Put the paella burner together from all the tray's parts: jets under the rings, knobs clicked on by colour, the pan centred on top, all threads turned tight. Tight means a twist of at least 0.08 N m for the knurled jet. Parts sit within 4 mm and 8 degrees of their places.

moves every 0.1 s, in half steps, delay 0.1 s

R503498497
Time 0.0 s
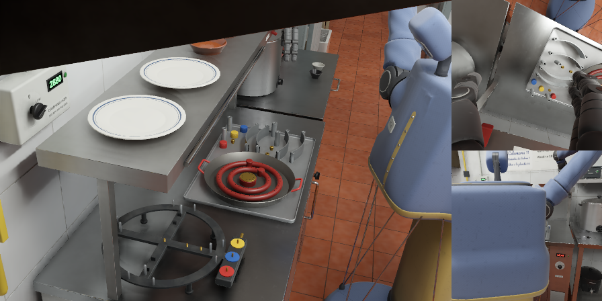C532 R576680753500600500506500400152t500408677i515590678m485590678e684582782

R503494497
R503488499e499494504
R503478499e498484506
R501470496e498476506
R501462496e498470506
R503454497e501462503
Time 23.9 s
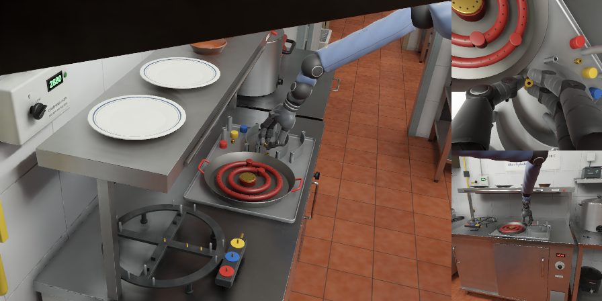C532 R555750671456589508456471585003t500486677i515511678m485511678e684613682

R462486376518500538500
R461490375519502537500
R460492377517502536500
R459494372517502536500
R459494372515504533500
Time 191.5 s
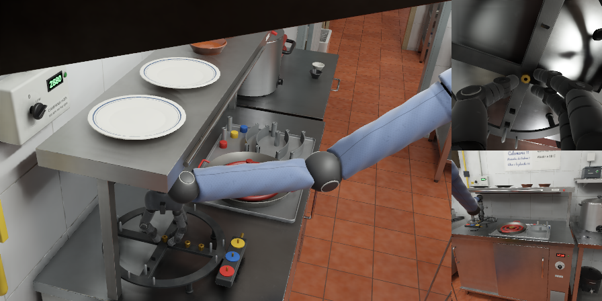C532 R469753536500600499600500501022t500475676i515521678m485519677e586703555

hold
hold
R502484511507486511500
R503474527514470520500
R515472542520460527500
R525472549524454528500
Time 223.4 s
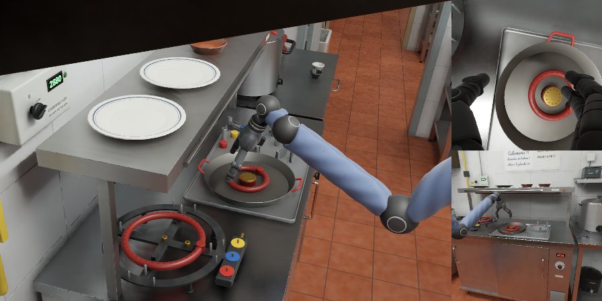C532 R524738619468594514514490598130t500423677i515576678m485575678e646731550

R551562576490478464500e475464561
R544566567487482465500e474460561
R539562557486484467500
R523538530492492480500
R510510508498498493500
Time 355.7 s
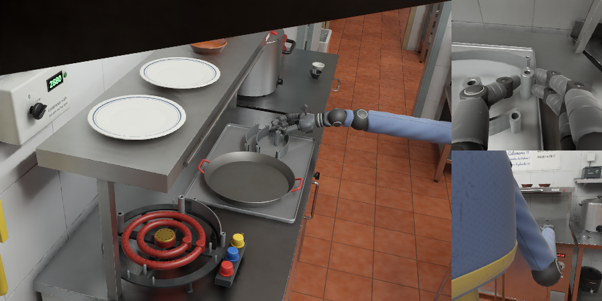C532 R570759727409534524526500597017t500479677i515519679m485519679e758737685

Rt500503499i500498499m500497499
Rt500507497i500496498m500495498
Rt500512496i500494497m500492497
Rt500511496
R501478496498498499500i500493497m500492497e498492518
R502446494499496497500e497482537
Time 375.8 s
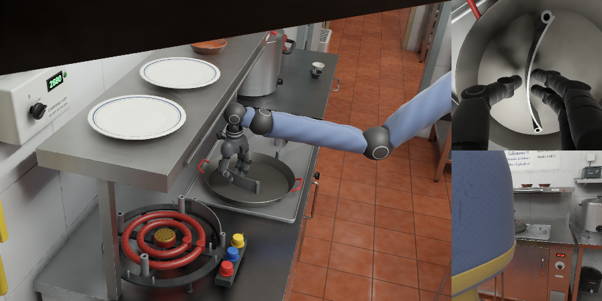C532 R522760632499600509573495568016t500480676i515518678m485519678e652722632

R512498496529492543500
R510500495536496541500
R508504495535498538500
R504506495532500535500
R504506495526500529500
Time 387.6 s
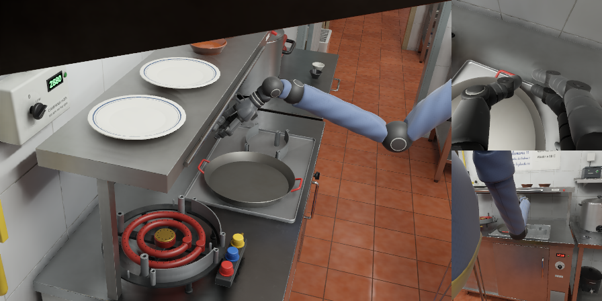C532 R508731666429571497496500600016t500480677i515518678m485518678e677725657

hold
hold
hold
hold
R514502509521496508500e530508547
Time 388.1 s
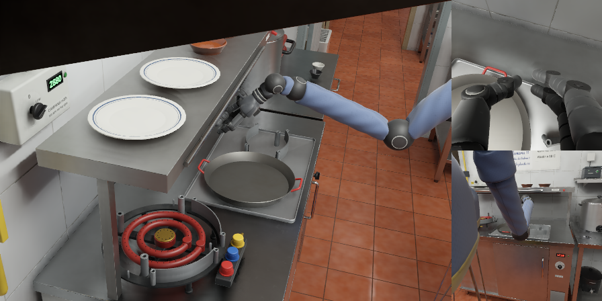C532 R510731673429571499498500600016t500480677i515518678m485518678e679725659

R525510520540494513500
R536518530551490519500
R540522536549484524500
R544528544544478527500
R548530554537472526500e594488622
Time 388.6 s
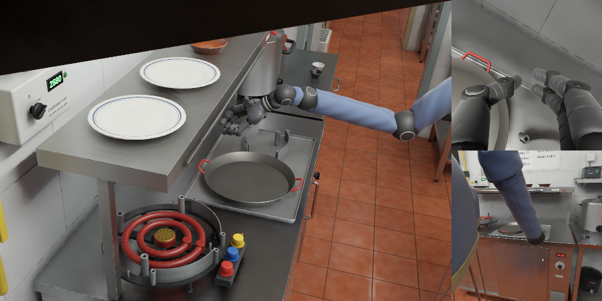C532 R516734679421559515493468594016t500480677i515518678m485518678e694726685

R551530565528466523500e592482610
R552526574514460514500e581474600
R551522576503458503500e558460592
R549520582495456492500e530442592
R544520582488456481500e499424591
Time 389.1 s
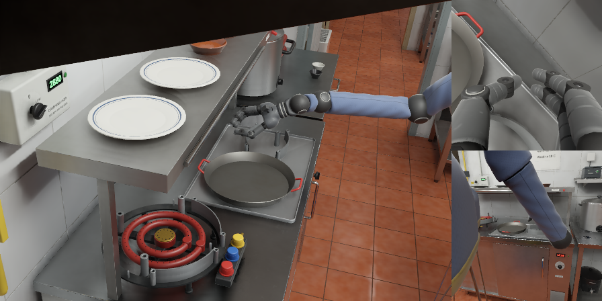C532 R529743697411545496470447579016t500480677i515518678m485518678e717717719

R541518579483456470500
R536514571483458466500
R528506557486466467500
R521504542489472471500
R518504532489476472500
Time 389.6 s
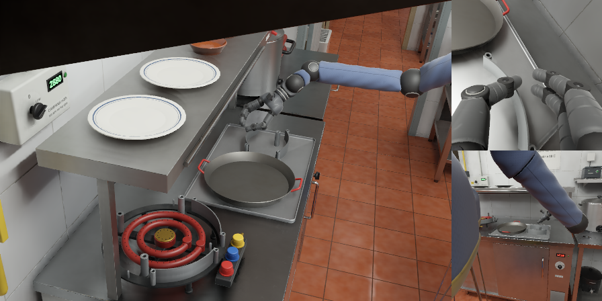C532 R538749715431562462434468568016t500480677i515518678m485518678e705697734

R515500529490480475500
R510498519493486478500
R507498511495490483500
R505500508495490485500
R505500508497490486500
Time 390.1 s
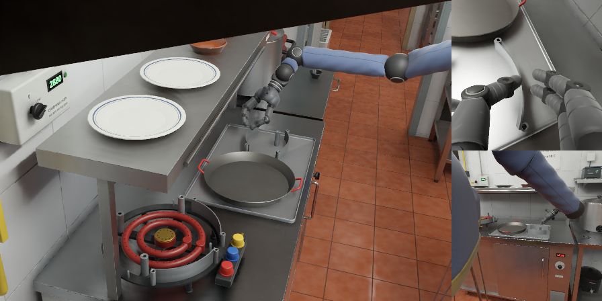C532 R541751721449569449421485559016t500480677i515518678m485518678e688684733

R505500508497490486500
R506502507497492486500
R505502508497492486500
R506500507497492486500
R508494501
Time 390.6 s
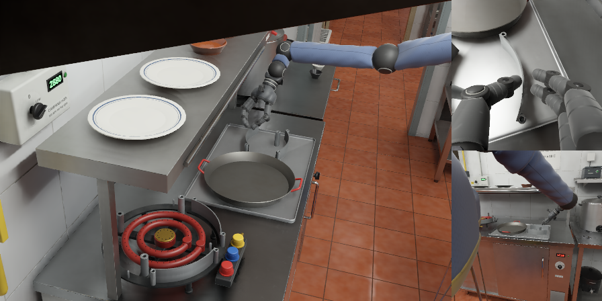C532 R541753724461572442415497553016t500480677i515518678m485518678e671671728

R508492496501498496500
hold
hold
R511512493
R515528493e484492490
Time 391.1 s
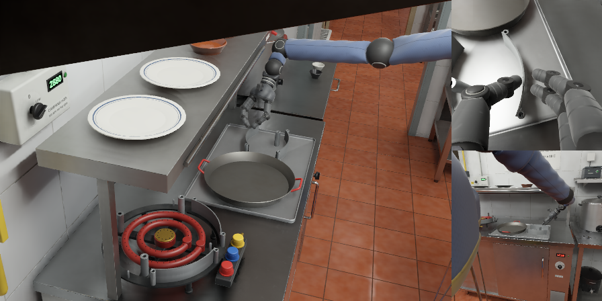C532 R542753725464573442414499552016t500480677i515518678m485518678e669670727

R514536492e481486489
R510528497e473482486
R508514495e470488483
R507502494e476488485
Re478488485
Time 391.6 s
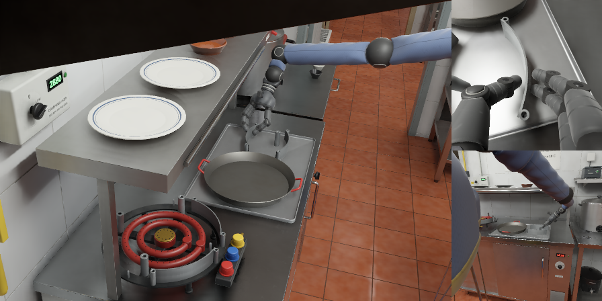C532 R543761725465573442414500552016t500480677i515518678m485518678e669670727

hold
Rt500504500i500496500m500495500
Rt500505500i500495500m500494500
Rt500505500i500495500m500494500
Rt500505500i500495500m500494500
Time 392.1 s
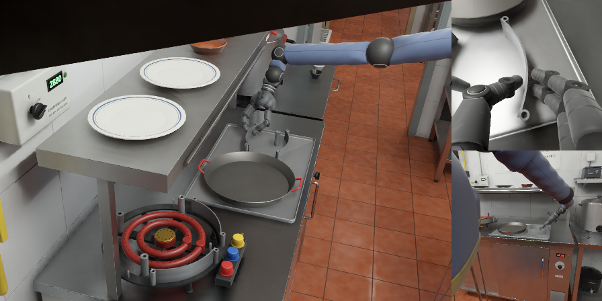C532 R543761724465573442414500552008t500484677i515515678m485514679e669669727

Rt500505500i500495500m500494500
R508494495t500505500i500495500
R507490492498502499500t500501500i500498500m500498500
R500468477492504504500t500510495i500493497m500491496e504500506
R491444454485508507500t500520489i500485492m500483491e531514520
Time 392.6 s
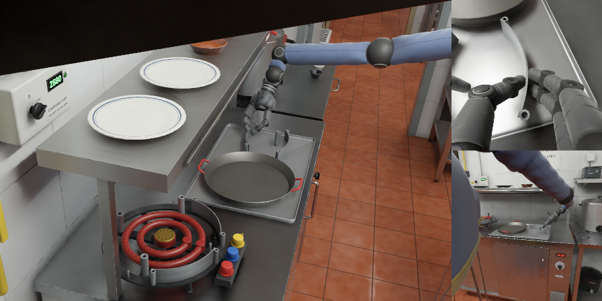C532 R543760724464573442415500552000t500488677i515510679m485510679e669670727

R487434431484510509500t500527484i500479489m500477488
R481434412486510510500m500479490
R476438397490510511500t500526485m500479489
R472442390490512511500m500479490
R471448387490512511500
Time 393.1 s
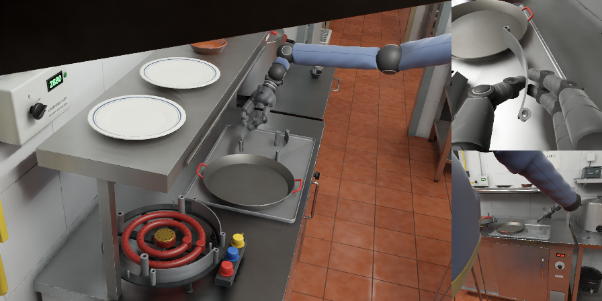C532 R537744703454563438420500559000t500490676i515509677m485508678e685682732

R472450385488510510500
R471452387487508512500
R471452387487508512500
R472454385487508512500
R472456385487508512500
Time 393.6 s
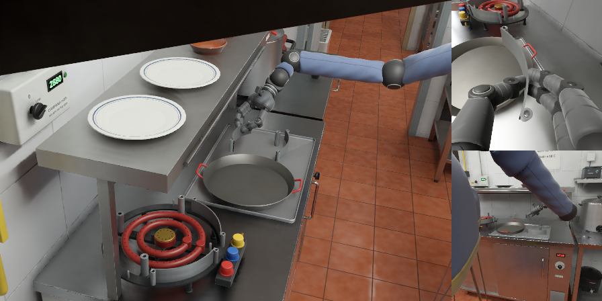C532 R529732673443552436425499566000t500490676i515509677m485508678e687695723

R472460390487508512500e490554435
R474462397487508512500
R477466406488506510500
R483472424490506509500
R491480454493504506500
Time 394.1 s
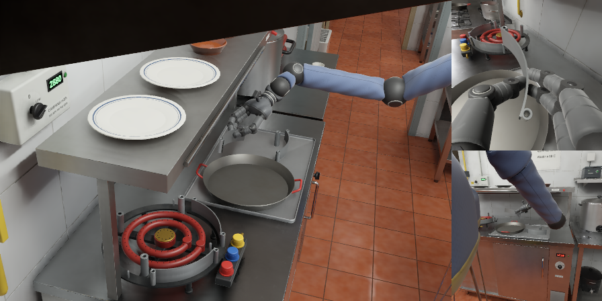C532 R521723646435540435429500571000t500490676i515509677m485508678e685707709

R500492483
hold
hold
hold
hold
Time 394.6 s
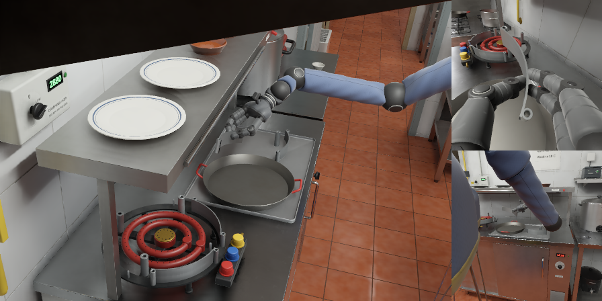C532 R520722642434538435430500572000t500490676i515509677m485508678e685708707

R512494491502512494500
R521494489505526487500
R530494483506536483500
R532492482507542481500
R534492478508546479500
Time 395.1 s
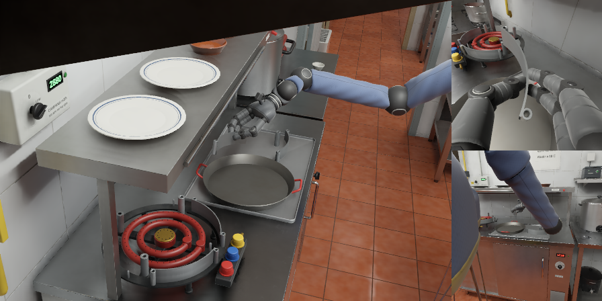C532 R524722641427547450445503584000t500490676i515509677m485508678e691714705

R534494478508546477500
R531494479508544477500
R528492481508544477500e473522435
R530494477508546477500e467534403
R530494477508544477500e463532391
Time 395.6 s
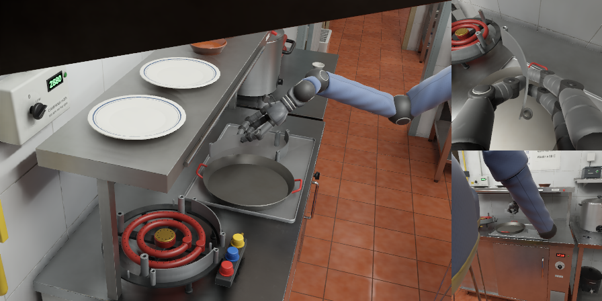C532 R532721637425564485484504599000t500490676i515509677m485508678e689721690

R524492481507536481500e471526398
R517492487507526488500e480520414
R511496493505514493500e491512450
Re493502485
R503496499
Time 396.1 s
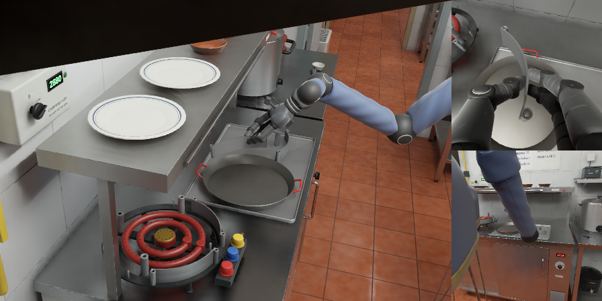C532 R536721635432573505508501600000t500490676i515509677m485508678e685726672

hold
R501496496500500500500
Re502508482
Re514518469
Re519520466
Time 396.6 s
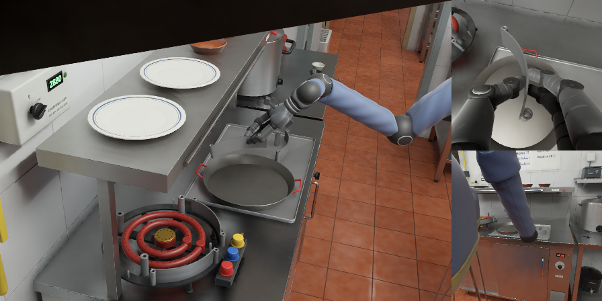C532 R536721635432573505508500600000t500490676i515509677m485508678e686727670

Re518516475
Re516514478
Re515514482
R503496497e513512483
Re512510485
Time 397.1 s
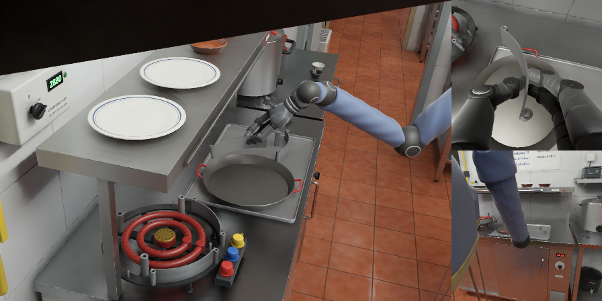C532 R536721635432573505508501600000t500490676i515509677m485508678e691734658

Re510508484
Re508506484
hold
hold
hold
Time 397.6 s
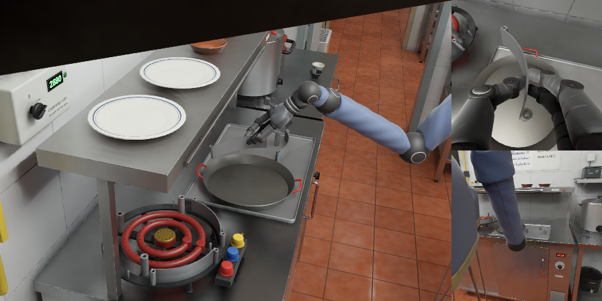C532 R536721635432573505508500600000t500490676i515509677m485508678e693735654

R503496497
hold
hold
R499494502501492498500
R492494504501480492500
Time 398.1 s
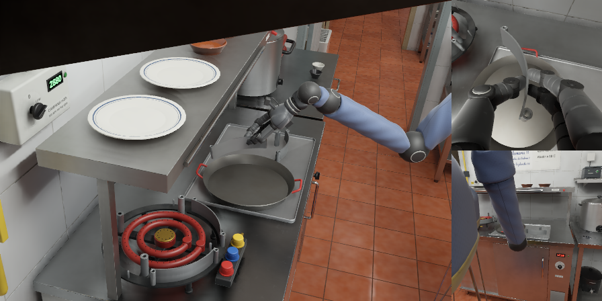C532 R536722635432573506508500600000t500490676i515509677m485508678e693735652

R488494504500470487500
R485496505501464485500
R485496507502460488500
R482496508501458492500
R483494511498458499500
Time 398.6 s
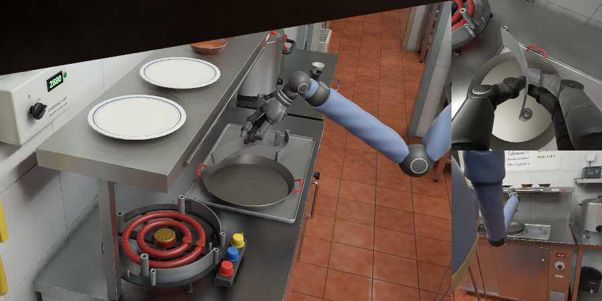C532 R532722637441580486477500597000t500490676i515509677m485508678e679726614

R483494511493458508500e413410411
R486496510490462516500
R486494508489466519500
R486496508488472521500
R486496510487476523500
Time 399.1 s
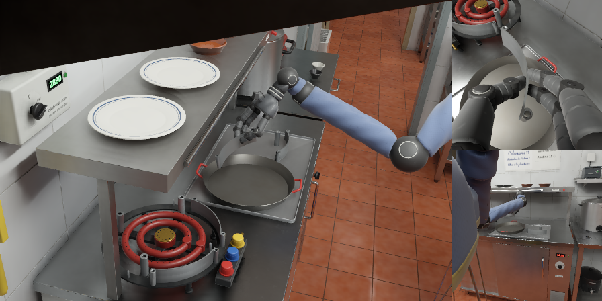C532 R527722639442571460445502583000t500490676i515509677m485508678e658700591

R487498512485478524500
R484498513480482527500
R482498515477488528500e432406522
R483498511478492524500e451434529
R489500507483496517500
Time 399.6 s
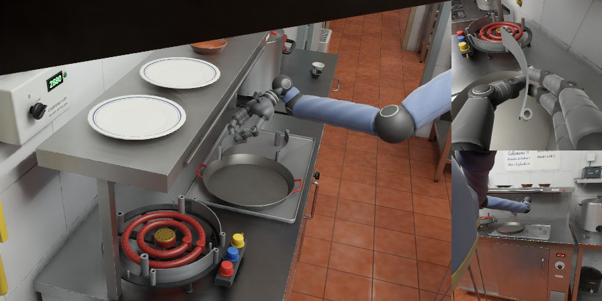C532 R522722642435546439431500573000t500490676i515509677m485508678e639672591

R497498503490498509500
hold
R504494499500500500500
hold
hold
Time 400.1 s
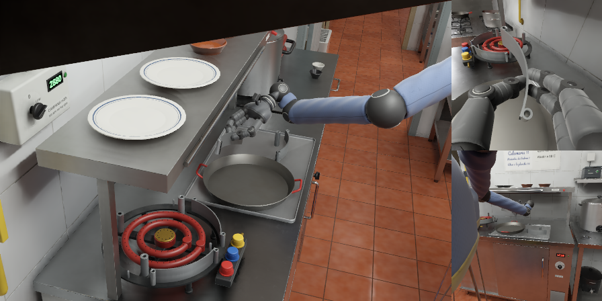C532 R520722642434537435430500571000t500490676i515509677m485508678e636668593

B502499500
B506498503
R503498499 B511496507
B516493511
B522491514
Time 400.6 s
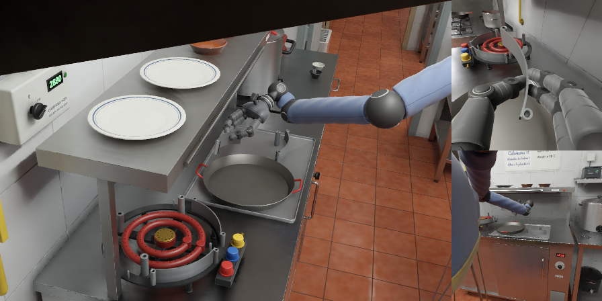C532 R516722640435537434429500571000t500490676i515509677m485508678e632669592

B527490517
B531488520
R503494497 B535486523
B539485525
B541484527
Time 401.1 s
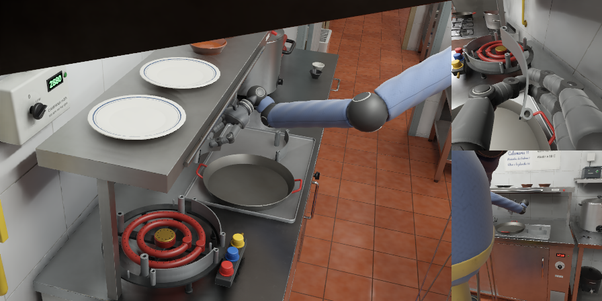C532 R496722624440538430424500565000t500490676i515509677m485508678e614669585

B544483529
B546483530
B548482531
B547482530
B547482530
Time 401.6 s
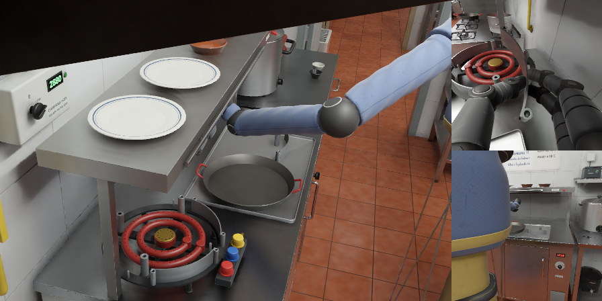C532 R467722598448538424418500557000t500490676i515509677m485508678e589668571

B547483530
B545483529
B544483528
B540485526
B537486525
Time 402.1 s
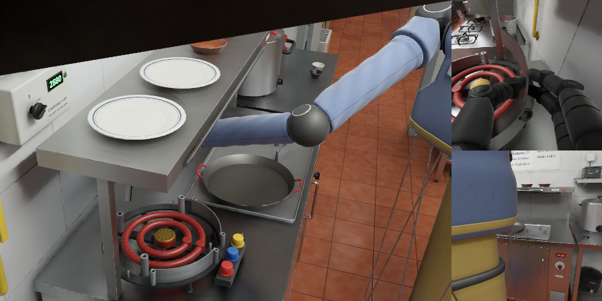C532 R444722572455538419413500548000t500490676i515509677m485508678e570668559

B533487522
B529489519
B524491515
B519493512
B514494509
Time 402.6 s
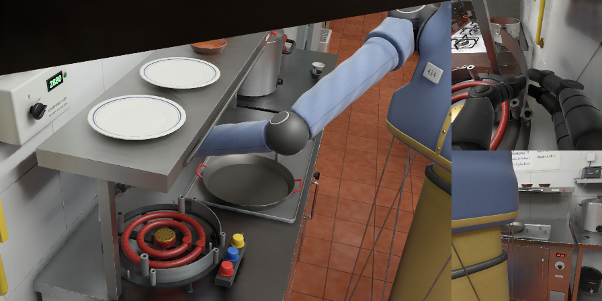C532 R428722549462538416409500541000t500490676i515509677m485508678e553667545

B509496506
hold
hold
hold
hold
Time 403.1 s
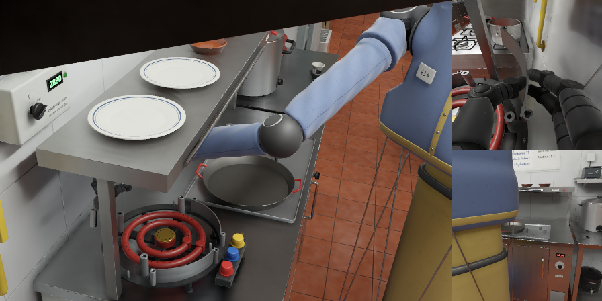C532 R425722545463538415408500540000t500490676i515509677m485508678e551667543

hold
R503498499500498500500
R503502497506492502500
R504504495512486502500
R503508492516480504500
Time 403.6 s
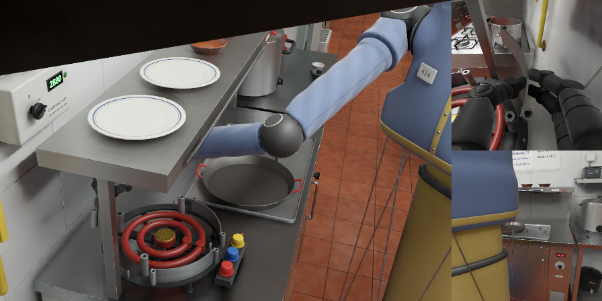C532 R425723545466540415407498536000t500490676i515509677m485508678e551670545

R503508492516476504500
R501510492516474504500
R502514488516472502500
R504514484516470504500
R505514481512472502500
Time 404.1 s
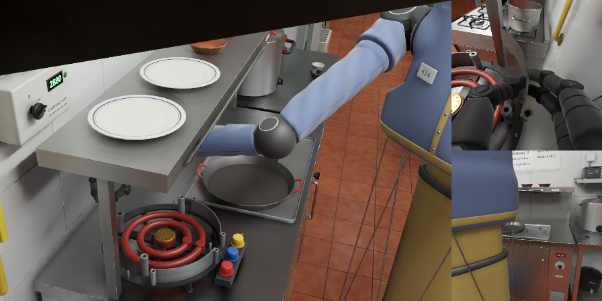C532 R425728542485553416401492513000t500490676i515509677m485508678e546676555

R506518477510472502500
R509520469508474501500
R509524465507476498500
R509528463505480498500
R508532467503486499500
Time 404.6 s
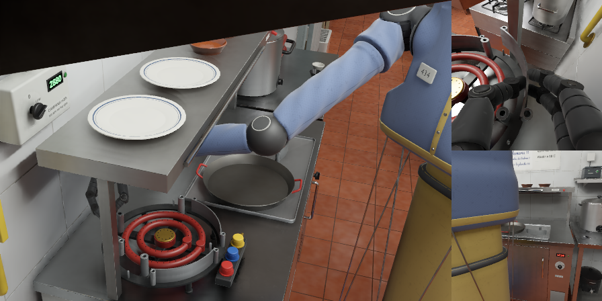C532 R426735534505560420401492488000t500490676i515509677m485508678e542681567

R504530472501490498500e482526566
R504518482e485518554
hold
hold
hold
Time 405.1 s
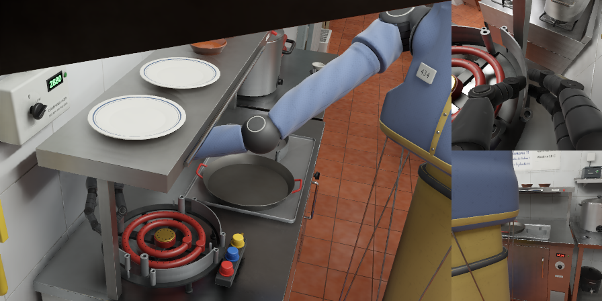C532 R427741529511561421402494482000t500490676i515509677m485508678e540683573

hold
hold
hold
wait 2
R505494498
R506498496
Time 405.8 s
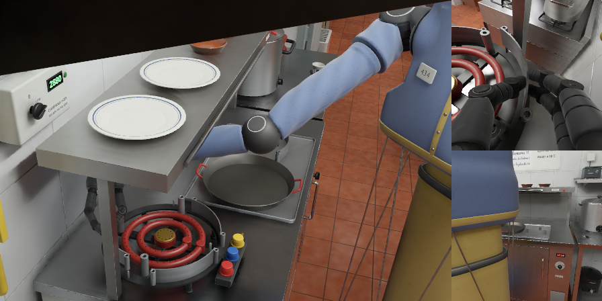C532 R427741529510561421402493482000t500490676i515509677m485508678e540683573

R506502496
R504506499
R504512501
R506516500
R506514500
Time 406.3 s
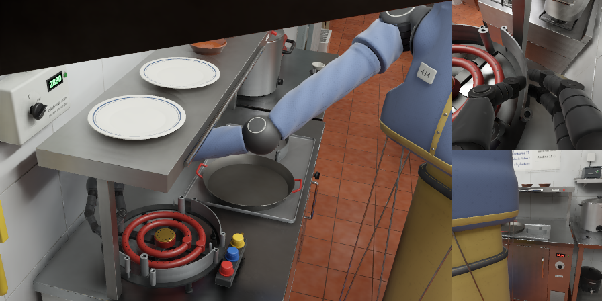C532 R427744529510561421402493482000t500490676i515509677m485507678e540685575

R504508501
R504502501
hold
hold
hold
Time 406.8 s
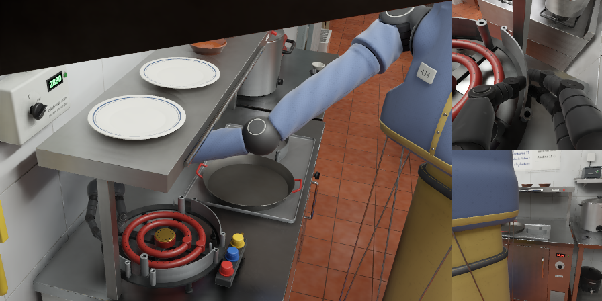C532 R427747529510561421402493482000t500490676i515509677m485507678e541687577

hold
R504494499502500501500t500524487i500481491m500481491
R505496498506502502500t500520490i500485493m500484493
R505500498510502502500t500517492i500487494m500486494
R505500498510500502500t500515493i500488495m500487495
R506502500510500502500t500514494i500489496m500488495
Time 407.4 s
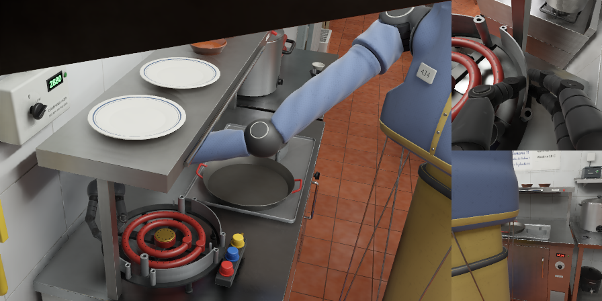C532 R427748528509566425402493482000t500490676i515509677m485508678e543688576

R506502500508500501500t500513494i500490496m500489495
R504500499506500502500t500512494i500491496
Rm500490495
Rt500512495
Rt500512495i500492497
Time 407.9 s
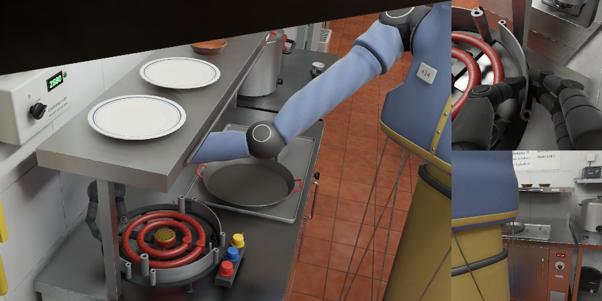C532 R427749529508569428402493482000t500489676i515509677m485508678e544690576

Rt500511495
Ri500493497m500491496e486500531
Re477498545
Re474496552
Re474496552
R504496499500500500500t500508497i500495498m500493497e477496551
